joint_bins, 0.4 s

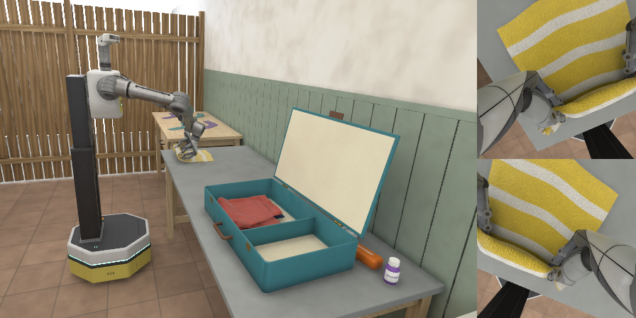R joints 75 36 -101 92 102 -59 71, 511 -82 38, -81 16 -56, 56 -4 -83, 4, tips 15 32 136, 25 51 135, 7 55 136, -11 52 131. L joints 59 38 -79 93 87 -76 74, 510 92 37, -81 -19 -56, -56 -6 83, 5, tips 15 -31 135, 25 -51 135, 7 -53 135, -11 -52 131. Torso joints 790. Base. Camera 185 -2140 685, 32 90 -30, 95 -32 5

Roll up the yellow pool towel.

133 133 120 146 99 143 148 0 122 94 147 134 155 139 129 147 134 128 138 128 129 133 124 143 105 136 139 0 122 160 146 134 101 140 129 109 133 128 116 129 128 128 128 128
